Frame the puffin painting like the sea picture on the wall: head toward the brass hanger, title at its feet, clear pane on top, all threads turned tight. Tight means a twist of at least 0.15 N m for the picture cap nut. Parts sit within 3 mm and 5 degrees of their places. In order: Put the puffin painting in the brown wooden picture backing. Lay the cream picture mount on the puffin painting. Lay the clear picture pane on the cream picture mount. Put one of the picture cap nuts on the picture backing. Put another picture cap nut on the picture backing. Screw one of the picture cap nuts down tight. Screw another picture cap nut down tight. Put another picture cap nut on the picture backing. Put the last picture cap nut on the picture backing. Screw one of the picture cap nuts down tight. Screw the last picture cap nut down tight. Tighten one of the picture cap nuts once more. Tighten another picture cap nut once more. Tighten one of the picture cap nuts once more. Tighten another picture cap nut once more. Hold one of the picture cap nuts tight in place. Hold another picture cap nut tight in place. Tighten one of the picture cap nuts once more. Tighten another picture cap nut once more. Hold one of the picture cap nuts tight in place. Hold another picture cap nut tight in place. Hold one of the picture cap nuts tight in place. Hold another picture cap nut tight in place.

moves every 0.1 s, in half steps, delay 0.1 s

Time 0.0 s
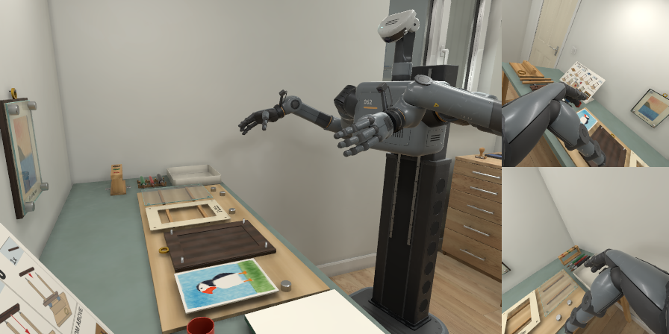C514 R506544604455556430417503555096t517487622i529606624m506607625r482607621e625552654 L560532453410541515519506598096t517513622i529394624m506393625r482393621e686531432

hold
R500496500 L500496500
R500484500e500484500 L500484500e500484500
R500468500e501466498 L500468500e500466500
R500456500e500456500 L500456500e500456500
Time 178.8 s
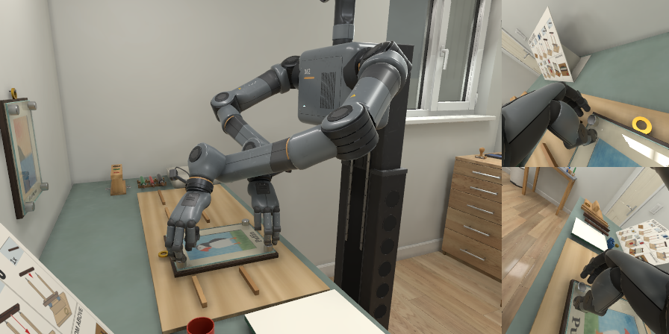C514 R515594442501600498510498401037t517520624i526574625m506573625r487540566e481520547 L465593422499600497525503597036t517479623i526427625m506427624r487460566e553524411

hold
hold
L500498500
hold
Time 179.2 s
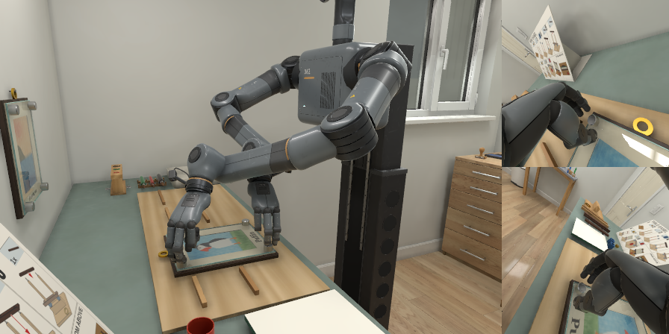C514 R515594442500600498510498401037t517520624i526574625m506573625r487540566e482520547 L465593421499600497524503597036t517479623i526427625m506427624r487460566e553524411

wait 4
R500502502
hold
hold
hold
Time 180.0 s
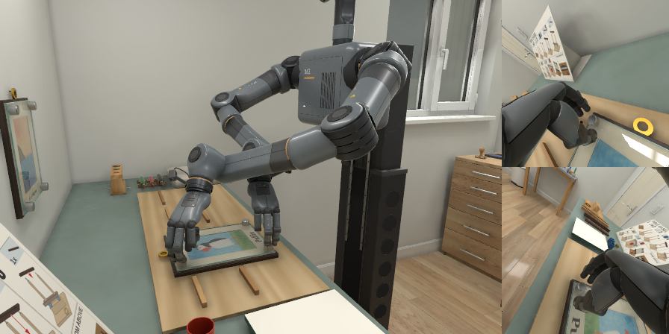C514 R515594442500600498510498401037t517520624i526574625m506573625r487540566e482520547 L465593421499600497524503597036t517479623i526427625m506427624r487460566e553524411

R500500490500498500500 L495500497
R498500483 L492500492
R499502487 L493500492
R499502494
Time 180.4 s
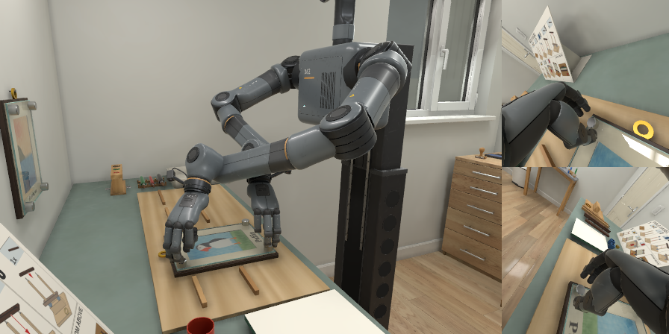C514 R514594440500600498511498401037t517520624i526574625m506573625r487540566e482519546 L464593420499600497524503597036t517479623i526427625m506427624r487460566e552524412

hold
hold
hold
L500500500
hold
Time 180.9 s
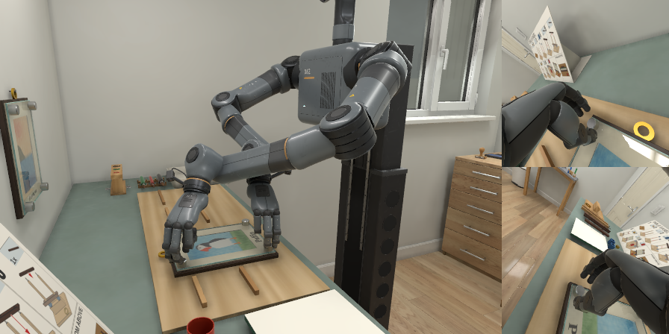C514 R515595439500600498511498401037t517520624i526574625m506573625r487540566e482519545 L464593420499600497524503597036t517479623i526427625m506427624r487460566e552524412

hold
R498504502 L500506502
R498510502t500503500i500495499m500497500 L500514502t500498500i500504500m500503500
R500516500t500505500i499493499m500495500 L500516500t500496500i499506500m500505500
R500516500m500495500 L500514500i499506500
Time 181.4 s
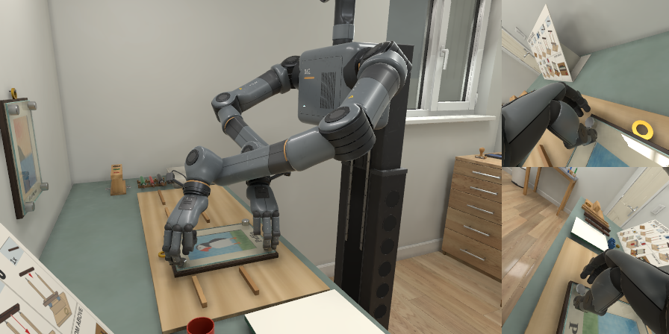C514 R514596440500600498511498401033t517522624i526571625m506572625r487540566e482520545 L464595420499600497524503597033t517479623i526429625m506428624r487460566e552525412

R500510500t500504500i500496500m500495500 L500512500t500496500i499506500m500505500
R500506500t500504500i500496500m500495500 L500508500t500496500i499506500m500505500
Rt500504500i500496500m500495500 Li499507499m500505500
Rt500504500i500496500m500495500 Lt500496500i499507499m500505500
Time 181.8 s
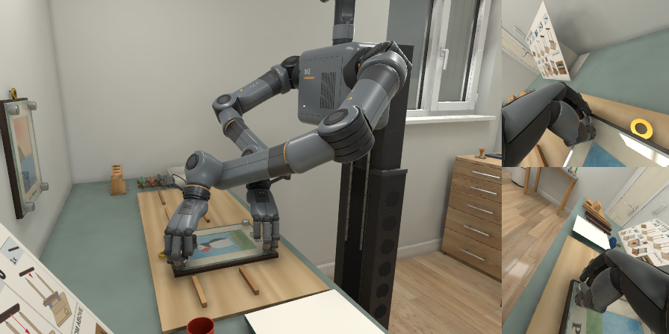C514 R514598439501600498511498401023t517526624i525566624m506566625r487540566e483522545 L463598420499600498524503597023t517474623i525436625m506434625r487460566e552526413

Rt500504500i500496500m500495500 Lt500496500i500501500m500505500
Rt500499500i500501500m500495500 Lt500501500m500505500
Rt500506499i500498500m500497499 Lt500499500i500502500m500501500
Rt501519494i499492497m500492496r500500498 Lt501487496i499509497m500505497r500500499
Rt502525491i499488496m500490494r500500497 Lt502476492i499513495m500509495r500500497
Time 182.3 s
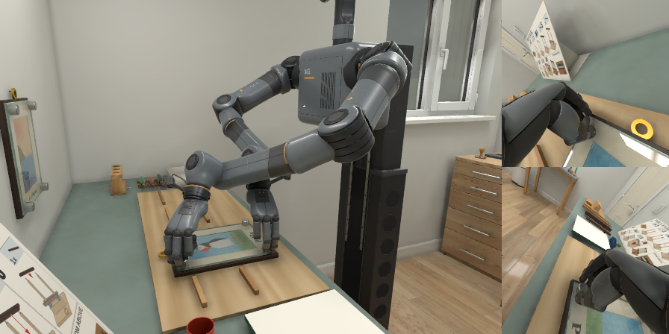C514 R514598439501600498511498401017t517529624i525563625m506561625r487540566e483522545 L463598420499600497524503597018t517473624i525438625m506439625r487460566e552526413

L502500502t502476492i499513495m500510495
Rt503523491i499488496m500489495r500500497 Lt502476492i499514495m500510495r500500497
Rt503523492r500500497 Lm500511495r500500497
Rt503524491 Lt503475491i499515495m500512495
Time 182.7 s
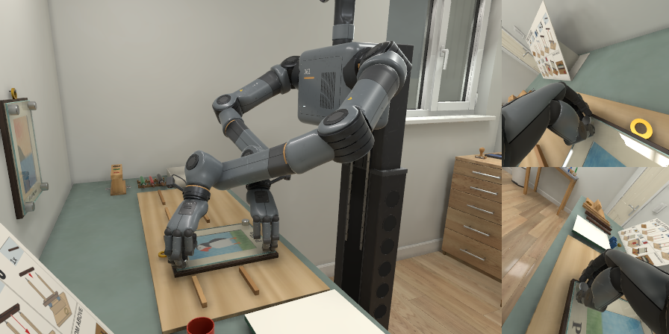C514 R514598440501600498511498401014t517531623i525562624m506560624r487540562e483522545 L463598420499600497524503597014t517470623i525439625m506440624r487460563e552526413

Rr500500497 Lr500500497
Rt503525491i499487496m500488495 Lt504471489i499517494m500513494
Rt504526491r500501497 Lt504469487i498519493m500515493r500499497
Rt504527490
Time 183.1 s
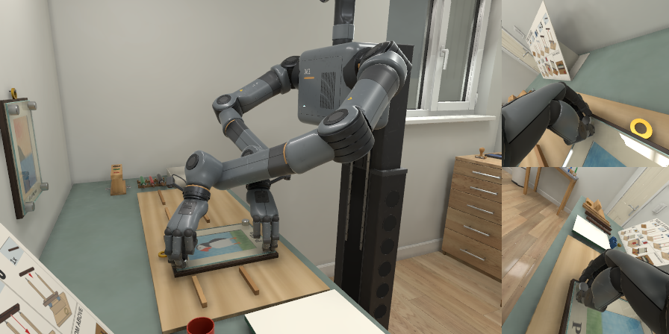C514 R514598440501600498511498401014t517531623i525562624m506560624r487540559e483522545 L463598420499600497524503597014t517470623i525439625m506439624r487459559e552526413

R500500500500502500500i499486495m500488494 Lr500499498
R500500500500512500500t504528489m500487494r500501499 L502500500500510500500
R500500498500522500500 L502500500500522500500
R500500498500526500500t504530487i499484494m500486493r500501499 L502500500500528500500i498519492r500499499e514484481
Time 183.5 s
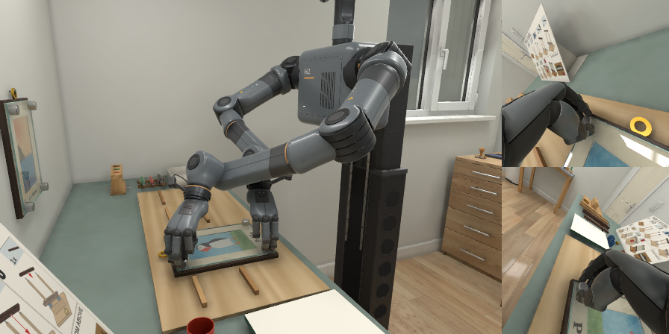C514 R514598440501600498505498400013t517531623i525562625m506560624r487542557e484523546 L463598421499600497529503596013t517469623i525439625m506440624r487458557e552526413

R500500498500528500500t505532486m500486493 L502502500500528498500
R500500498500528500500t506532486i499484494e518526504 L500502500502528498500
R502500498500526502500t507532486 L500500500502526500500
R500500498500516502500t508532486 L502500500500516500500
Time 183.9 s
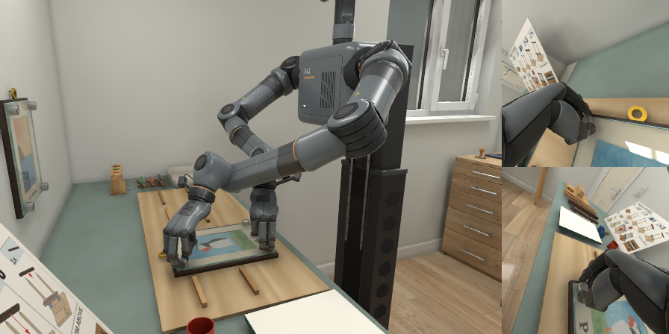C514 R514598440500600497485497401013t514531623i525562624m506560624r486542556e488530547 L464598420499600498548502588013t519469623i525439625m506440624r486457556e556523409

R500498500500506500500
hold
Lt500470488
Rt509532486m500485493
hold
R500500500500504500500 L500500500500502500500
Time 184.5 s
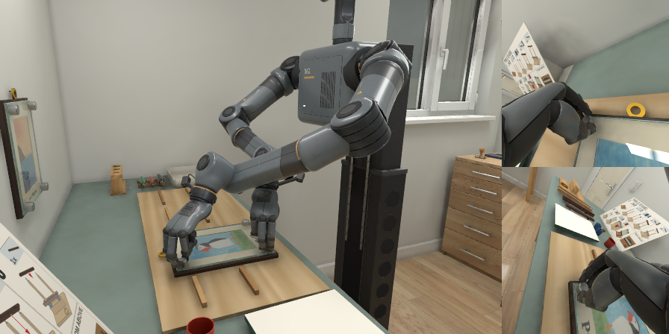C514 R514598440499600497480497402013t515531623i525561624m506560624r486542556e489532548 L464598420499600497552503585013t520469623i525439625m506440624r486457556e557522408

R500500498500514500500 L500500500500514500500t499470487
R500500498500524500500 L502500500500524500500
R500500498500518500500t510532486i499484494 L502500500502518500500
R502500498 L502500500502508500500
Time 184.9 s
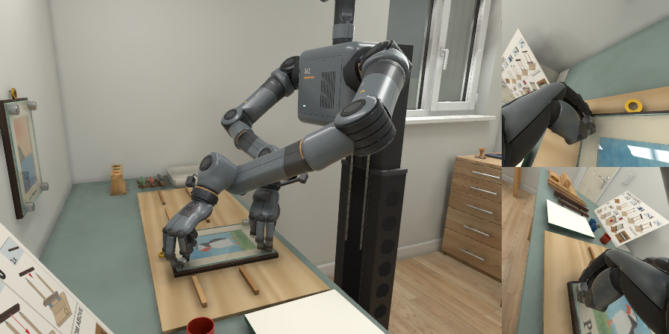C514 R514598440499600497471497404013t515531623i525562624m506559624r486542556e491534548 L464598421499600497560503580013t519469623i525439625m506440624r486457556e559521406

R502500498500502500500
hold
Ri498482493m500489494
Lt498471487m500514493
R504500499500502500500 L500500500500504500500
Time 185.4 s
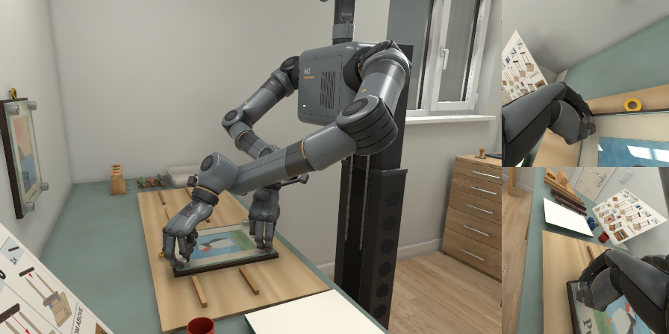C514 R514599439499600497468497405012t516531623i525563625m506557623r486542556e492535547 L464598420498600498562503578013t519469623i525439625m506440624r486457556e559520406

R504500499500514500500 L500500500500514500500
R504498499500524500500 L502500500500524500500
R504498499500518500500t509532486m500491496 L502500500500518500500
Ri498478491m500496498e501500494
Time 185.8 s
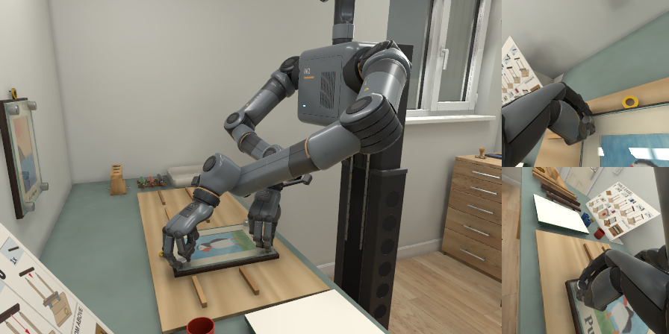C514 R514599440499600498458497409008t518534622i525566625m506551620r486542556e494537547 L464598421498600498570503571013t518469623i525439625m506440624r486457556e561519404

Rt506528487i498474490m500503502
R502498500
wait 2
Rt506521491i498477491m500507504r500501500
Rt504514495i498483495m500506504 Lt498477492i499515494m500511495
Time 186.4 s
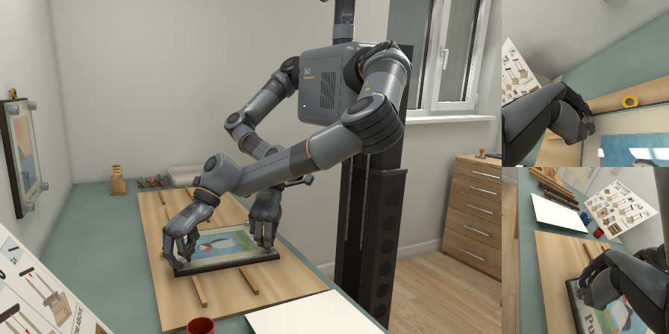C514 R514599439498600498457497410006t518535622i525567626m506549619r486542556e494537546 L464598421498600498571503571013t518469623i525439625m506440624r486457556e561519404

R502498500500492498500t501505499i499494499m500502501r500500499 L500500500500494500500t499492498i500505499m500504499
R502498500500486500500t499500500i500501500m500498498r500499500 L500500500500488500500t500501500i500499500m500499500
R502498500500484500500t500499500m500499498 L500500500500486500500t500501500i500499500
R502498500500486500500t500499499i500501499m500501499 L500500500500486500500t500501500i500498500m500498500e491500504
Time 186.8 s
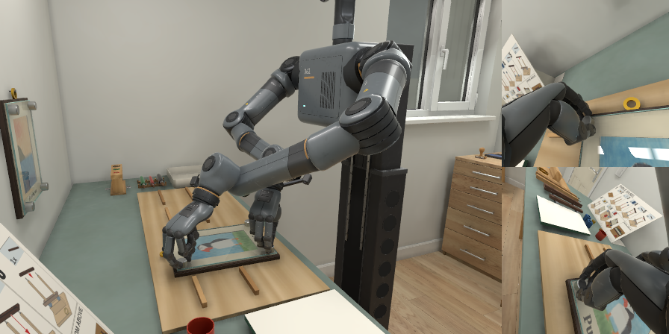C514 R514598439499600498463497407010t518533623i525569626m506551620r486542556e493536547 L464598420498600498566503575016t518471623i525438625m506439625r486457556e561520405

R502500500500490500500t500498499i500501499m500503500 L500500500500490500500t500501500i500498500m500498500
R502500500500494500500t500494500i500504499m500510502r500500502 Lt500505500i501493500m500494500r500501502
Rt500488501i501509499m500518504r500499505 L500498500500498500500t500511499i501489499m500487499r500501505
R500498500i501507499m500523505r500498506 L500496500t499511500m500490500r500502506
